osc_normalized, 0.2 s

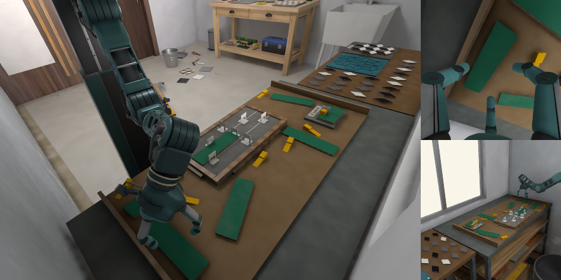R 614 -124 85, 0 0 -100, -19 98 0, 91, tips 0 -54 153, 46 27 153, -47 27 153. Base. Camera 896 -180 563, -64 43 -64, 60 80 -7

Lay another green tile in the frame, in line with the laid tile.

[0.003, 0.000, -0.031, 0.000, 0.000, 0.000, -0.23, 0.000, 0.000, 0.000, 0.000, 0.000, 0.000, 0.000, 0.000, 0.000, 0.000, 0.000, 0.000]
